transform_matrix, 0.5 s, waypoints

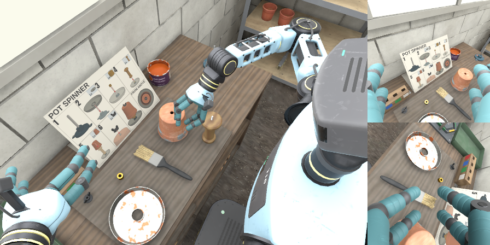R 393 -103 285, 24 64 -73, 79 30 53, 21, tips 19 -18 131, 19 19 132, -19 19 132, -19 -19 132. L 489 229 516, 59 -68 -43, -72 -69 9, 112, tips 19 66 131, 19 -66 131, -19 -66 131, -19 66 131. Base. Camera 198 257 935, 25 -47 -85, -89 -46 -1
right matrix: -0.565 0.788 0.243 0.393 0.702 0.305 0.644 -0.103 0.434 0.534 -0.726 0.285; gripper: 0.021; thumb: 0.019 -0.018 0.131; index: 0.019 0.019 0.132; middle: -0.019 0.019 0.132; ring: -0.019 -0.019 0.132
left matrix: 0.356 -0.721 0.595 0.489 -0.259 -0.687 -0.678 0.229 0.898 0.087 -0.431 0.516; gripper: 0.112; thumb: 0.019 0.066 0.131; index: 0.019 -0.066 0.131; middle: -0.019 -0.066 0.131; ring: -0.019 0.066 0.131
base: 0.000 0.000 0.000

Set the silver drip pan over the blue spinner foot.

right matrix: -0.859 0.458 0.227 0.386 0.500 0.661 0.559 0.031 0.106 0.594 -0.797 0.129; gripper: 0.014; thumb: 0.019 -0.014 0.131; index: 0.019 0.015 0.131; middle: -0.019 0.016 0.131; ring: -0.019 -0.015 0.131
left matrix: 0.355 -0.722 0.594 0.489 -0.259 -0.687 -0.679 0.229 0.898 0.088 -0.431 0.516
